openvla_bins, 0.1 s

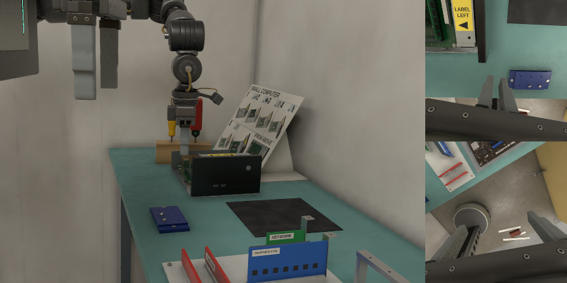R -131 -67 506, -4 98 21, 3 22 -98, 110. L -73 21 1139, -4 98 21, 9 22 -97, 12. Base. Camera 411, 4 -98 -21

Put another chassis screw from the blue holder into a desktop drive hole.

128 128 128 128 128 128 255 123 140 115 128 142 133 40 128 128 128
